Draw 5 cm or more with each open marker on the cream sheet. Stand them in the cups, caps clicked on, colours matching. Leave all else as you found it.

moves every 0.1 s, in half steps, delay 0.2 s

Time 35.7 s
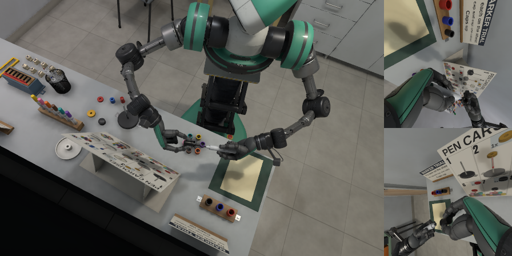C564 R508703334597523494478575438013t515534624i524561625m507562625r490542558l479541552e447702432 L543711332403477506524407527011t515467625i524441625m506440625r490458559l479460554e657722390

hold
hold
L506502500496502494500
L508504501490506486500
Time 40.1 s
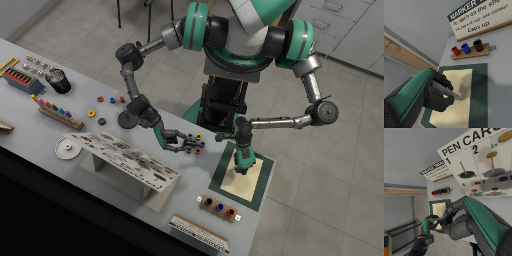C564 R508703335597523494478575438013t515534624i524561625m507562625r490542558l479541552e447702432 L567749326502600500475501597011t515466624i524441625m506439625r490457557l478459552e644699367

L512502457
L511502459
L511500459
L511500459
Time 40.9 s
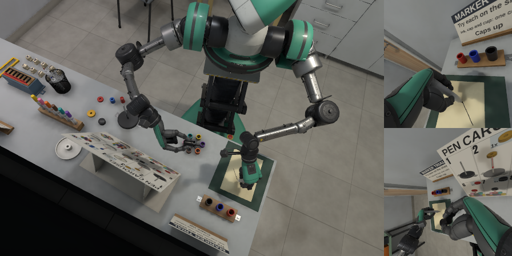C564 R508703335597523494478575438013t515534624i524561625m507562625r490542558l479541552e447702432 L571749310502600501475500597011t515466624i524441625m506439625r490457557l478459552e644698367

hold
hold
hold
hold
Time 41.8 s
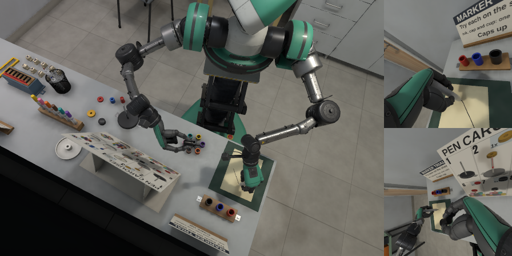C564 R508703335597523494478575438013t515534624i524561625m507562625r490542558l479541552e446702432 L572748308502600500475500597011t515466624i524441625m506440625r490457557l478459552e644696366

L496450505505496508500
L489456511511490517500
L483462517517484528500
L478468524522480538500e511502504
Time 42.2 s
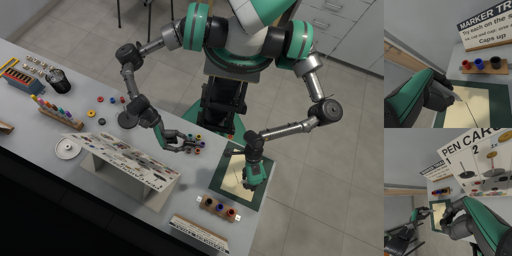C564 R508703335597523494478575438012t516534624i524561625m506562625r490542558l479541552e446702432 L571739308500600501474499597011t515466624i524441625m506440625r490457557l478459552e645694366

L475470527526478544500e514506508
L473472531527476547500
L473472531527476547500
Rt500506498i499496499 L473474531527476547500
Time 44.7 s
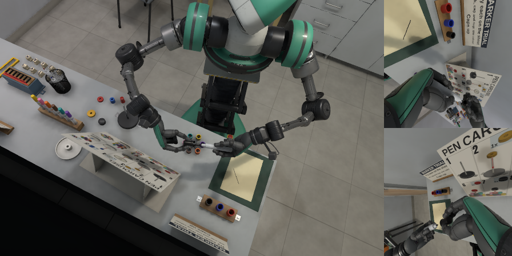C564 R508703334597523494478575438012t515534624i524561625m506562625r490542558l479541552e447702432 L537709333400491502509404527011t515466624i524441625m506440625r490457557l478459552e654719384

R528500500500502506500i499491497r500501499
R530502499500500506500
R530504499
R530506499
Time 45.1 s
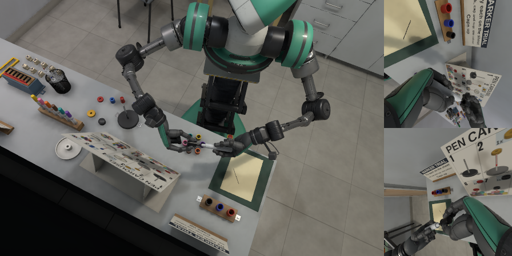C564 R512703334596526493475574438011t515535623i524561625m506561625r490543557l478541552e447702430 L537709333400492502509404527011t515466624i524441625m506440625r490457557l478459552e654719384

R530508499
R529508498
R527508497501498498500
R524506498
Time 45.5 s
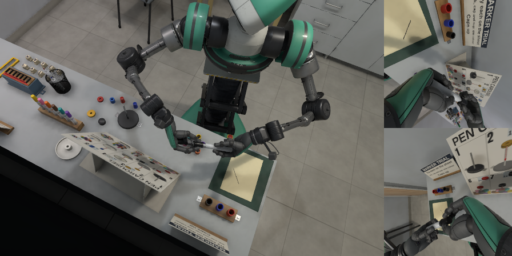C564 R518705334596528493474574438011t515535623i524560625m506562625r490543557l478541551e449703427 L537709333400492502509404527011t515466624i524441625m506440625r490457557l478459552e654719384

R522504500
R517504500 Lt501494499i499503499
hold
hold
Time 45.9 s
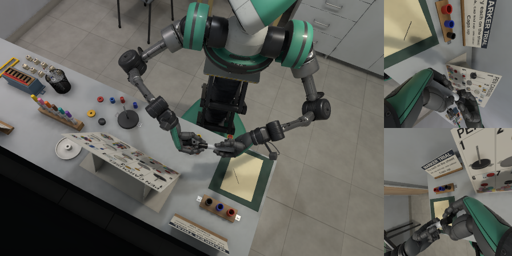C564 R522706333596527494475574438011t515535623i524560625m506561625r490543557l478541551e450705425 L538709333400492502508404527011t515466624i524441625m506440625r490457557l478459552e654719384

hold
Rt503522491i497487495m500488495 L490496503t501491497i499505498m500506497
Rt504524490 L488496504t501490497r500500499
Rr500500499 L483494504l500499499
Rt504525490i498486495m499487495 L477492504t501486495i499507498m500508497
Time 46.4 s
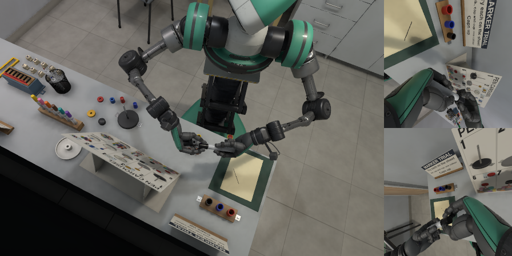C564 R523706333596527494475574438011t515535623i524560625m506561625r490543557l478541551e450705425 L538709333400492502508404527011t515466624i523441625m506440625r490457557l478459552e654719384

L473490505t502483494i499508497m500509496
Rt503523490i497487495m499488495 L468490505t502483494i498509497m499510496
Rt503522491i497489496 L470490506t501482494i498508498m499509497
Rt502520492m499489495 L472490506
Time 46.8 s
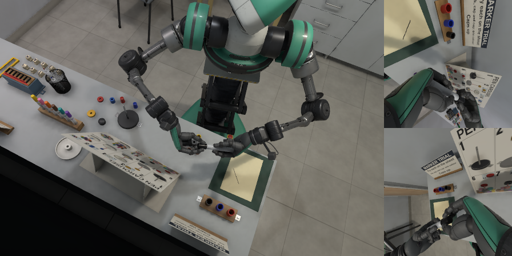C564 R522706333596528493474574438010t515536623i524560625m507561625r490543556l478541551e450705425 L537709333400492502508404527010t515465624i523441625m507440624r490457556l478458551e653719383

R522502504t503521492 Lt502481493i499508497
Rt503523491i498489496m500488496 Lt502483494i499508497
Rt503524490i498488496 Lt501484494i499507497m500508497
Rm500487496 Lt501485495i499507498
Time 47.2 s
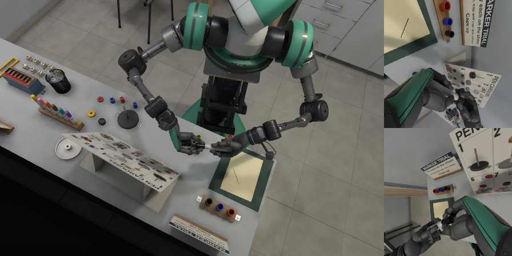C564 R521706333596528493474574438009t515536623i524559625m505562623r490543556l478541551e450704426 L535709333400493502508404527009t516465624i523441625m506440625r490457556l478458551e651719382

L479492505
hold
L476490506
L476490506
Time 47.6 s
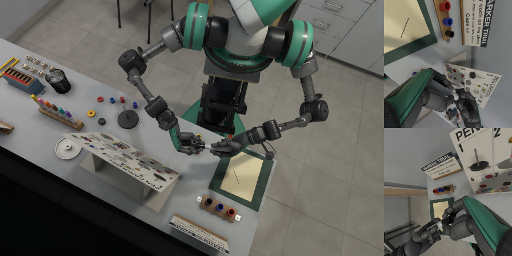C564 R521706333596528493473574438009t515536623i524558625m505562623r490543556l478541551e450704426 L535709333400493502508404527009t516465624i524441625m506440625r490457556l478458551e651719382

L474490505499502504500t501486496i499506498m500507498
Lt501487496
hold
Lt501488496
Li499505498
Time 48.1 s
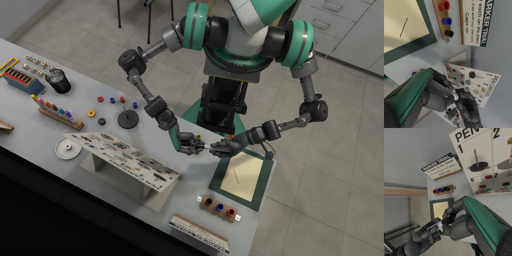C564 R520706333596528493473574438009t515536623i524558625m505562623r490543556l478541551e450704426 L534708333400492502508404527009t516465624i524441625m506440625r490457556l478458551e651719382

Lt501489497m500506498
Lt500490497i499504499
L485494507t500491497m500505498
L493496506t500492498i499503499
L507498505t500493498
L516502504m500504499e519494507
L523504502t500493498
Rt503522491i497490496m501488496 L525506501i499503499
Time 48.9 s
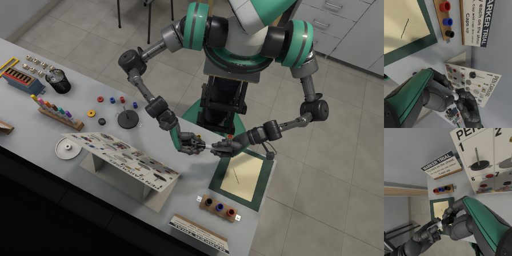C564 R522706333596528493474574438009t515536623i524558625m505562624r490543556l478541551e450705425 L536709333400492502508404527010t516465624i524441625m506439625r490457556l478458551e652719383

Rt503520492i497491496m501489496 L528506500t500494498
Rt502519493i498491497m500490496 L529508498l501500501
Rt502517494i498492497 L524508498
Rt502516494m500491496 L518506498i500502499
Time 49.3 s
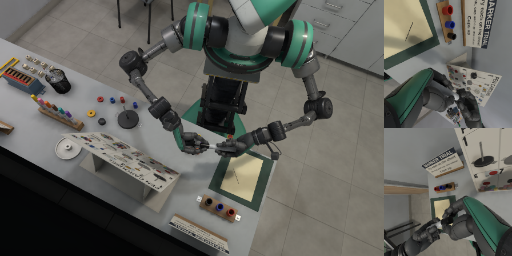C564 R524707333596527494475574438010t515535623i524558625m506562625r490543556l478541551e451705425 L540710333400491503509404527011t516466624i524441625m506439626r490457556l478458551e657718385

Rt501515495m500491497 L511502500
Rt501515495i499493497m500492497 Ll500501500
Lr500500501
Ri499494498 L504502500
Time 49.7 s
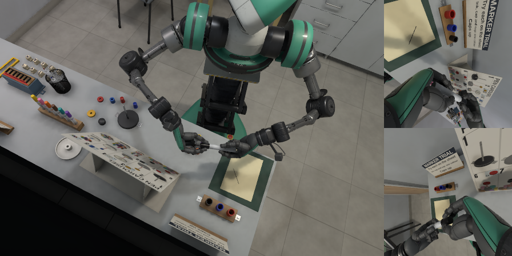C564 R524707333596527494475574438010t515535624i524559625m506561625r490543556l478541551e451705425 L544711333400491503509404527011t516467624i524441625m506440626r490457556l478458552e659718387

Rt501515495
Rt501513495m500493497 Lt500496499i500501500m500502499
Rt501512496i498495498 Lt499500500i500501500m500501500r500500499
Rt500511496 L502500501t500501500i500499500m500499500
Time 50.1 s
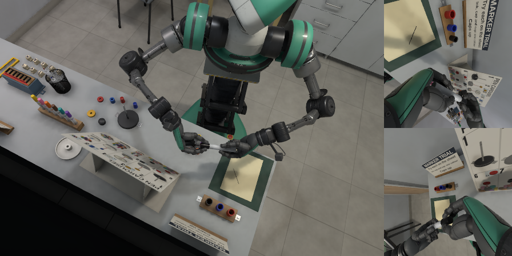C564 R524707333596527495475574438010t515535624i524559625m506561625r490543556l478541551e451705425 L544711333400491503510404527011t516466624i524441625m507439626r490457557l478459552e659718387

Rt500510497m500494498 Lt500502500i500498500m500498500
L506502500t500502500i500497500m500497500
Ri499496499 L515504499t500502500i500497500m500497500
L539510500t500507500i500492500m500492500r500501502l500501503
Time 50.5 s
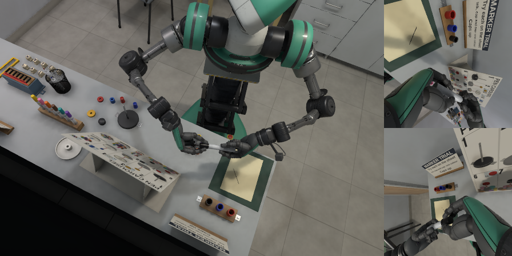C564 R524706333596527494475574438011t515534624i524559625m505561624r490543556l478541551e451705425 L544711333400491503509404527015t516469624i524440625m507438626r490457557l478459552e659717387

Rm501495498 L567516498t500507500r500503504
Rt500510497 L587520497499500502500i500494501r500502506
R501500498499498502500 L592518494499502508500r500500504l501502503
R502500490495494509500 L577512495501506515500m500500499r500501503l501502503
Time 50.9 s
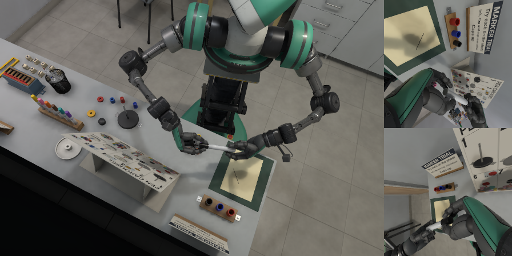C564 R524706333596527494475574438011t515534624i524559625m505561625r490543556l478541551e451705425 L551713333400491502509404527028t515475624i524433625m507431626r490459559l478460554e665716391

R501502479488490519500 L554506493500508522500r500500502l501501503
R500504466484484530500 L530500494499506519500r500500502
R501504458480480542500 L512498496499502513500r500500502
R503504452476476547500 L503498499500502506500r500500502l500500501
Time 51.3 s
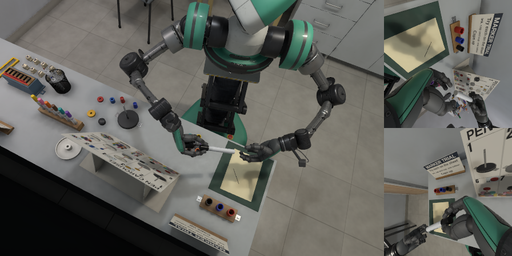C564 R524707331594535497472569433011t515534624i524559625m506561625r490543556l478541551e452705422 L568715332402480506521406527032t515477624i524430626m507430625r490460564l479462558e673715401

R506504451473476548500
R506506451473476548500 Ll500499501
R505506453473476548500
R510506457475476548500
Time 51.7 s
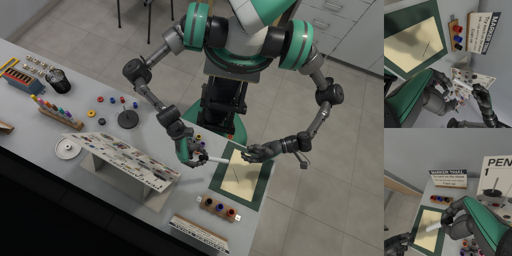C564 R524709321578563504466546418011t515534624i524559625m506561625r490543556l478541551e457702411 L569715331403476507525407527032t515477624i524430626m507430625r490460566l479462559e673716402

R518504464475476548500
R530500473473476548500
R542496486473476548500
R552494494473476548500t499510497i499497499m500494498
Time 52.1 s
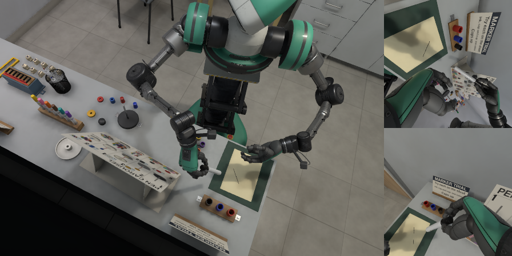C564 R525711313551586502470520407011t515534624i524559625m506561625r490543556l478541551e462697402 L569715331403476507525407527032t515477624i524430626m507430625r490460566l479461559e673716402

R558494499473476548500
R558494499474476546500e529476468
R558494500474476546500
R550498498477478545500
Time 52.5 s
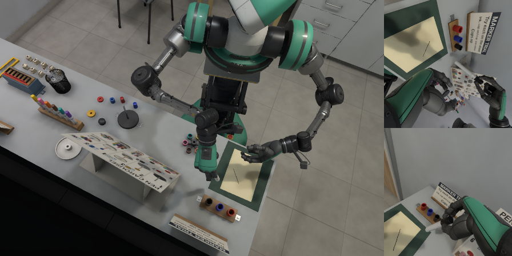C564 R535711311521597491485494401011t515534624i524560625m506562625r490543556l478541551e468694395 L569715331403476507525407527032t515477624i524430626m507430625r490460566l479461559e673716402

R544502491479480539500
R525510479484484530500
R505522465489490517500
R487530455495496507500
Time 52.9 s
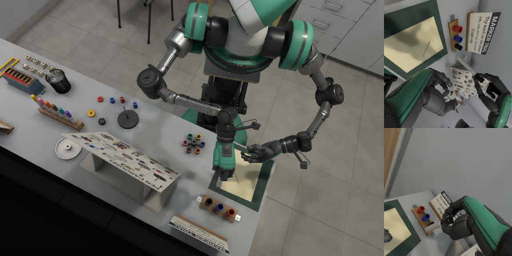C564 R543710309496598478502479402011t514534624i524560625m506562625r490543556l478541551e475690389 L569715331403476507525407527032t515477624i524430626m507430625r490460566l479461559e673716402

R480532452
R480528458
R486520469
R492510482
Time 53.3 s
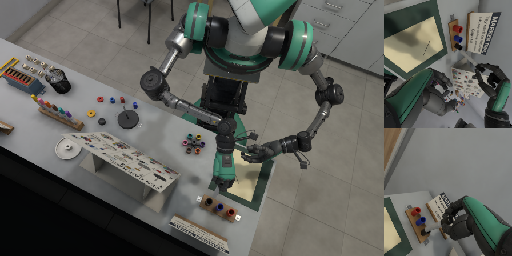C564 R541716300489596474508475404011t514534624i524560625m506562625r490543556l478541551e477691388 L569715331403476507525407527032t515477624i524430626m507430625r490460566l479461559e673716402

hold
R498500499
hold
hold
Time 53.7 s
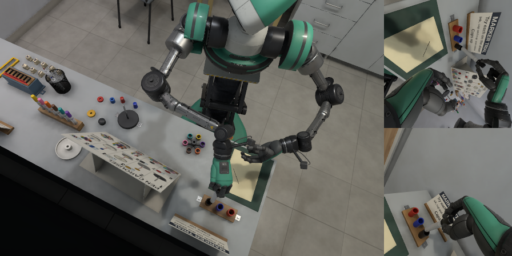C564 R539719296489596474508475404011t514534624i524560625m506562625r490543556l478541551e478692388 L569715331403476507525407527032t515477624i524430626m507430625r490460566l479461559e673716402

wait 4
R497500501499500504500t501508497i500498499
R496502500496500505500t501507498m500494498
R494504500495502507500m500495498
R494508500493502506500t500506498
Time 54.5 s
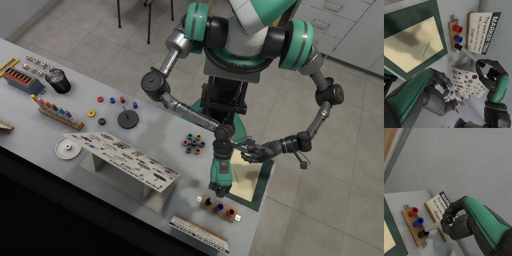C564 R539719296488596473509474404011t515534624i524560625m506562625r490543556l478541551e478692388 L569715331403476507525407527032t515477624i524430626m507430625r490460566l479461559e673716402

R497510501
R500512504i499498500e497498503
R502510507m500496499
R502508507502500501500
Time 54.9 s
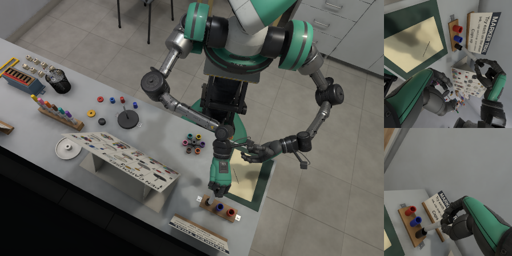C564 R538720296485594470509471405012t515534624i524560625m506561625r490543556l478541551e478693388 L569715331403476507525407527032t515477624i524430626m507430625r490460566l479461559e673716402

R502510505504500500500
R500508500508500497500t499505499r500500501
R495506490513500494500
R490504477519500490500
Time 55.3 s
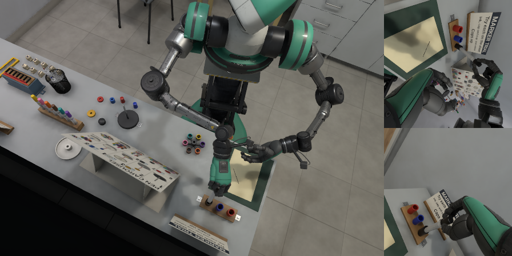C564 R538723297485595472509473404012t515534624i524560626m506562625r490543556l478541551e478692389 L569715331403476507525407527032t515477624i524430626m507430625r490460566l479461559e673716402

R487506472521500489500t500506498
R487512472521500489500
R490516477518500492500
R493518485510500495500
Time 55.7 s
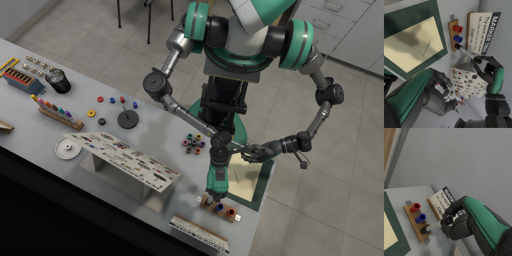C564 R536725293491598484507485401012t515533624i524560626m506561625r490543557l478541551e480691387 L569715331403476507525407527032t515477624i524430626m507430625r490460566l479461559e673716402

R497520492505500498500
R499522497
R498520499
R500514500
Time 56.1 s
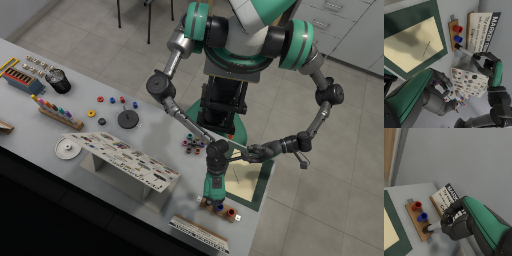C564 R535729291495600492507492401012t515533624i524560626m506561625r490543557l478541551e484692385 L569715331403476507525407527032t515477624i524430626m507430625r490460566l479461559e673716402

R500508500
hold
hold
R499498502
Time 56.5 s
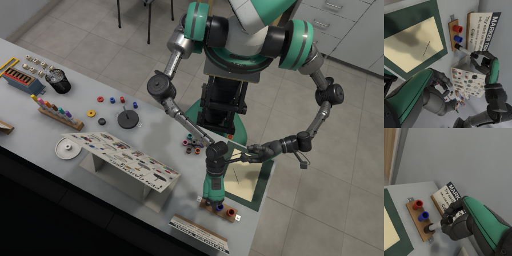C564 R535731290495600492507492401012t515533624i524560626m506561625r490543557l478541551e484693386 L569715331403476507525407527032t515477624i524430626m507430625r490460566l479461559e673716402

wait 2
R500498500
Rt500503499i500499499m500498499
R500500500t499500500i500499500m500499500
Rt500499500i500501500m500501500 L497500501
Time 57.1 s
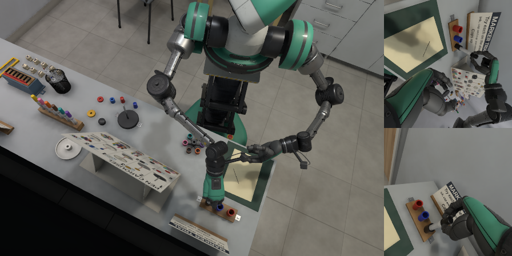C564 R535731291495600492507492401012t515533624i524560626m506561625r490543557l478541551e484693386 L569715331403476507525407527032t515477624i524430626m507430625r490460566l479461559e673716402

Rt500499500i500502500m500502500 L494500500499500502500
Rt500498500i500503500m500503500 L491500501
Rt500498500i500503500m500503500 L493500502499500502500
R500490500t500493500i500509500m500507500r500499502l500499501 L493500502499500502500
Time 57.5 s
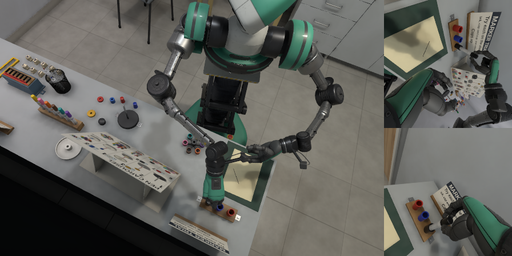C564 R535731291495600492507492401015t515532624i524560626m506562625r490543557l478541551e484693386 L568715331403476507525407527032t515477624i524430626m507430625r490460566l479461559e673717402

R501472503r500500504l501497503 L493502502
R500452506t500495500i499505500r500498506l501498505 L493502502499500502500
R498436516r500500504e485472499 L493500502499502502500
R484436530500504500500r499500502l500500503e470472506 L493502502499502502500
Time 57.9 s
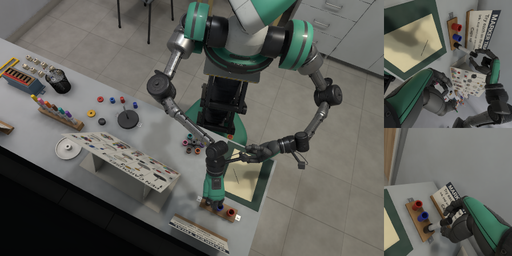C564 R535729291495600492507492401028t515526624i524569625m506569625r490542559l478540553e484692386 L567715331403475507526407527032t515477624i524430626m507430625r490460566l479461559e672718402

R464450544500508500500r500500502 L493500502499500502500
R439472554502510501500r500500502l500500502 L491500501499500502500
R420488559502512501500 L490500503499500502500
R408498561502516501500r500499501l500500502 L491502501499500502500
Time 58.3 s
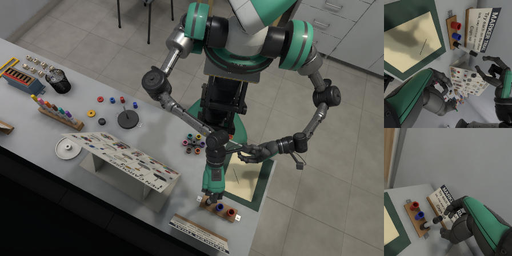C564 R533719295494599491505492400031t515524624i523570625m506570625r490542563l479539557e478688387 L566716332404474508528408527032t515477624i524430626m507430625r490460566l479461559e671719402

R405500560502516501500 L493502502499500502500
R405500560502516501500r500499501e430496566 L494500500499502504500
R405500560502516501500e433492571 L494500500
R405500560502516501500e437492577 L493500502
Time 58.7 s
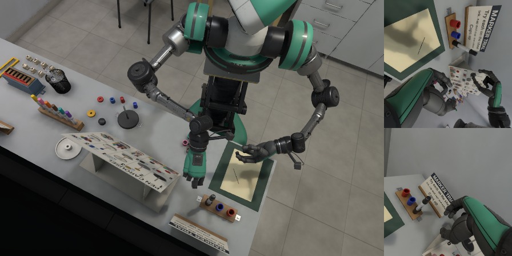C564 R517716307493599492496492400031t515524624i523570625m506570625r490541565l478539559e463689398 L564716332404472508529408528032t515477624i524430626m507430625r490460566l479461559e670720401

R406500561502516501500 L493500502499500502500
R406498561502516501500 L493500502
R406502561502516501500 L493502502499500502500
R405500560502516501500 L494502500499500502500
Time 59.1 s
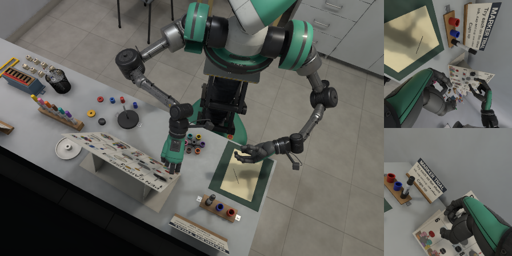C564 R496716320492599493484492402031t515524624i523570625m506570625r490540566l478539560e451687412 L562716332405471509531409528032t515477624i524430626m507430625r490460566l479461559e669721401

R406500561502514501500 L494502500
R407498559500514500500 L491500501499500502500
R407498559500516500500 L491500501
R408500563502516501500 L493500502499502502500
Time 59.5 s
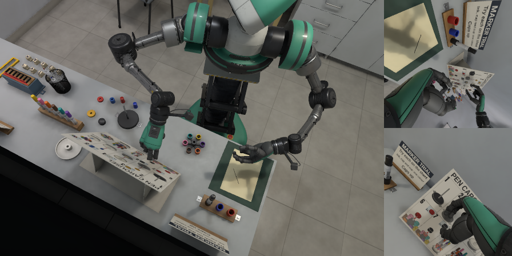C564 R477716333491599495473492404031t515524624i523570625m506570625r490540566l478539560e442684430 L561716332405469510532410529032t515477624i524430626m507430625r490460566l479461559e667722401

R409500564502516501500 L493502502501502503500
R411500567502516501500 L493502502
R412498567500516500500 L493502502499500502500
R412498567500516500500 L493500502499500504500
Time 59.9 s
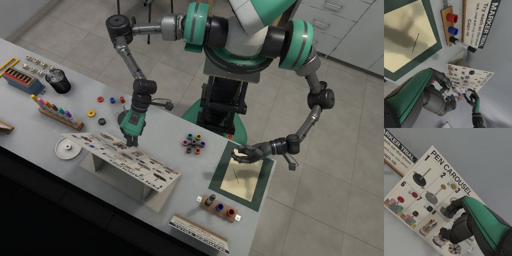C564 R460716344490599495464492407031t515524624i523570625m506570625r490540566l478539560e439678449 L559716332406468510533410529032t515477624i524430626m507430625r490460566l479461559e666723401

R414500568502516501500e514462580 L493500502
R414502570502516501500e519470574 L494500500499500502500
R412500567500516500500 L494502500
R412500567500516500500 L494502500499500502500
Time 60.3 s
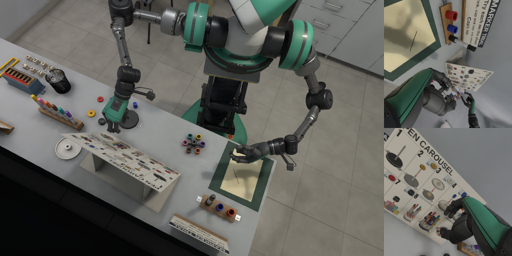C564 R442716357490599497454492412031t515524624i523570625m506570625r490540566l478539560e440669466 L558717332406466511535411529032t515477624i524430626m507430625r490460566l479461559e665724401

R412498567502514501500 L493500502
R412498569502514501500 L493500502499502502500
R412500569500516500500 L491500501499502504500
R412500567500516500500e521488536 L492502499
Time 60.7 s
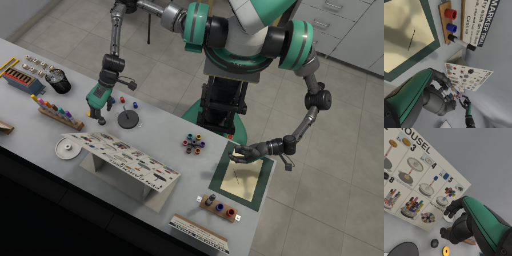C564 R422716373489599498444493418031t515524624i523570625m506570625r490540566l478539560e445663479 L556717332407465511536411529032t515477624i524430626m507430625r490460566l479461559e664725401

R412500567502516501500e518496532 L493502502
R412498567502516501500 L493500502499500502500
R412500569500516500500 L493500502
R414500568499516502500 L493502502499500502500
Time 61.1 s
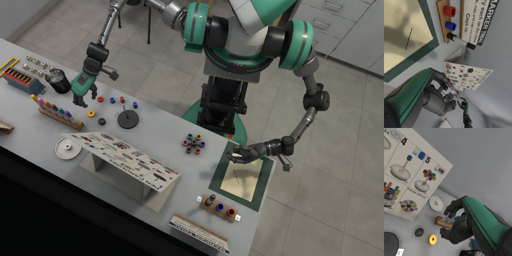C564 R404716387489599500435493424031t515524624i523570625m506570625r490540566l478539560e449660486 L555717333408464512538412529032t515477624i524430626m507430625r490460566l479461559e662726400

R412500567499516502500 L493502502499500502500
R412500567501514503500 L493502502499502502500
R412500569502516501500 L494502500499502502500
R414500568502516501500 L492500499
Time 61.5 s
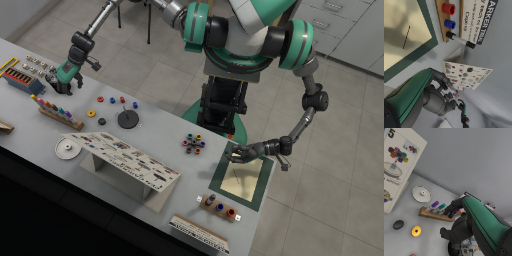C564 R389716399489599501428493431031t515524624i523570625m506570625r490540566l478539560e452659490 L553717333408463512539413530032t515477624i524430626m507430625r490460566l479461559e661727400

R413498565500516500500 L494500500499500502500
R415500566499514502500 L494500500
R418504563499514502500 L496502500499500502500
R431516553501512503500
